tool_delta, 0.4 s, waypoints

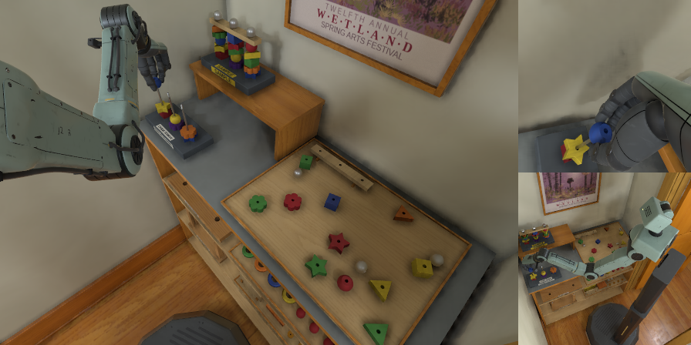R -336 507 818, 0 100 0, 6 0 100, 28, tips 19 31 149, 30 80 150, 9 78 150, -13 49 78. Base. Camera 678, 0 76 64, 100 0 0

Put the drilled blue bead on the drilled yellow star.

R500500563500500500496t500502499i500499500m500499499r500500500 B500500500
